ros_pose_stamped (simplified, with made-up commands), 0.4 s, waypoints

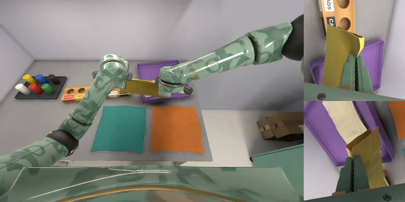R 492 -52 978, 59 4 -81, -80 17 -57, 2. L 530 130 980, 59 4 -81, 80 -17 57, 2. Base. Head 0 57. Camera 117 0 1419, 54 0 -84, 0 -100 0
right_pose: {position: {x: 0.4921, y: -0.0522, z: 0.9778}, orientation: {x: -0.616, y: 0.725, z: -0.182, w: 0.249}}
right_gripper: {position: 0.0023}
left_pose: {position: {x: 0.5297, y: 0.1303, z: 0.9800}, orientation: {x: 0.723, y: 0.618, z: 0.249, w: 0.183}}
left_gripper: {position: 0.0020}
base: {forward: 0.0000, left: 0.0000, turn_left: 0.000}
head: {pan: 0.000, tilt: 1.001}

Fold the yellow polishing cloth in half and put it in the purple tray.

right_pose: {position: {x: 0.4989, y: -0.0588, z: 0.9782}, orientation: {x: -0.626, y: 0.714, z: -0.180, w: 0.255}}
right_gripper: {position: 0.0000}
left_pose: {position: {x: 0.5306, y: 0.1251, z: 0.9805}, orientation: {x: 0.713, y: 0.628, z: 0.255, w: 0.181}}
left_gripper: {position: 0.0015}
base: {forward: -0.0001, left: -0.0001, turn_left: 0.000}
